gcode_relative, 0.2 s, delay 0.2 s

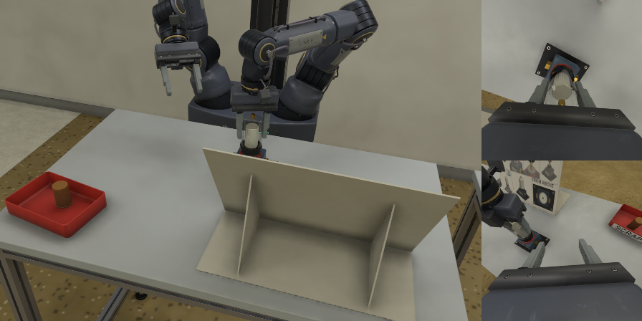R 503 -110 200, 66 39 -64, 51 -86 0, 68. L 523 75 113, 0 0 -100, 34 -94 0, 53. Base. Camera 1467 231 668, -82 -16 -56, -22 97 5

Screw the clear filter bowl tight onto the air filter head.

T2 G91 G1 X0.0 Y0.0 Z0.0 A-0.1 B-0.2 C0.9 S66.6
